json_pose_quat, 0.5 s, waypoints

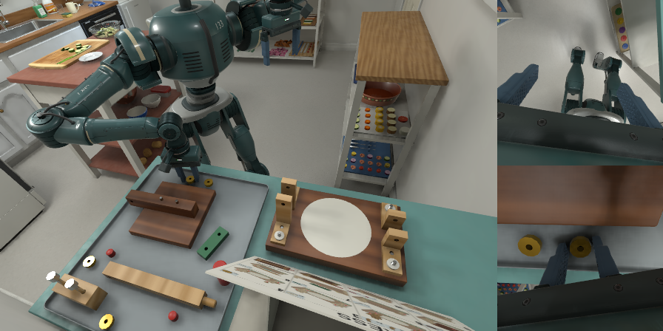R 335 -255 21, 0 -1 -100, -61 -79 1, 34. L 313 163 286, 0 0 -100, 0 -100 0, 110. Base. Camera 931 -378 613, -61 36 -70, 59 80 -10
{"right": {"position": [0.335, -0.255, 0.021], "rotation": [0.004, 0.946, -0.324, 0.001], "gripper": 0.034}, "left": {"position": [0.313, 0.163, 0.286], "rotation": [0.000, 1.000, 0.001, 0.000], "gripper": 0.110}, "base": [0.000, 0.000, 0.000]}

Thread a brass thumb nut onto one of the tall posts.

{"right": {"position": [0.334, -0.255, 0.022], "gripper": 0.000}}
